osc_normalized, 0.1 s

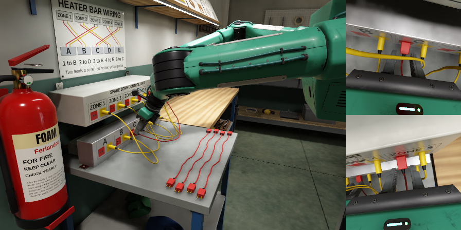R 764 -188 191, 50 -2 -87, -2 -100 1, 30. L 744 18 66, 50 1 -87, 1 -100 0, 30. Base. Camera 272 812 424, 35 -89 -30, -93 -38 3

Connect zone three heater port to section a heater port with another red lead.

[-0.095, -0.012, 0.010, 0.001, 0.000, -0.110, 0.46, -0.095, 0.026, 0.069, -0.001, -0.001, 0.107, 0.46, 0.000, 0.000, 0.000]
